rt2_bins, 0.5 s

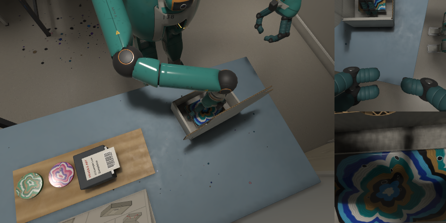R 520 -53 30, -1 -1 -100, 0 100 -1, 126, tips 0 -83 141, 12 81 142, -12 81 142. L 419 201 234, 13 -24 -96, -99 1 -14, 24, tips 0 21 130, 12 -20 131, -12 -20 130. Base. Camera 671 -354 742, -28 20 -94, 47 88 4

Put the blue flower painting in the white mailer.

0 128 128 118 128 129 128 0 128 118 124 128 135 125 128 135 125 128 128 128 128 128 128 206 128 128 128 128 128 128 128 128 128 128 128 128
